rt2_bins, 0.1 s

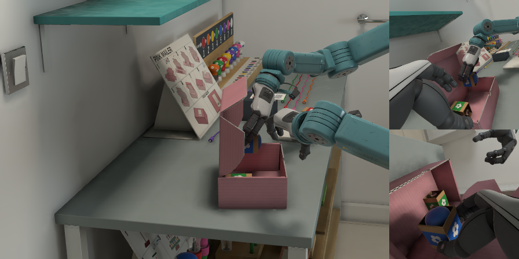R 565 20 123, 54 5 -84, -9 100 1, 44, tips 16 16 124, 21 75 125, 4 75 125. L 442 228 178, 2 -60 -80, -70 56 -44, 63, tips 15 -8 124, 21 -86 126, 4 -86 125. Base. Camera 418 1602 653, 16 -94 -30, -99 -16 -3

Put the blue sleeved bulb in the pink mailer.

0 131 129 116 128 128 128 177 128 128 128 128 128 128 128 128 128 128 128 128 128 128 128 87 128 128 128 128 128 128 128 128 128 128 128 128
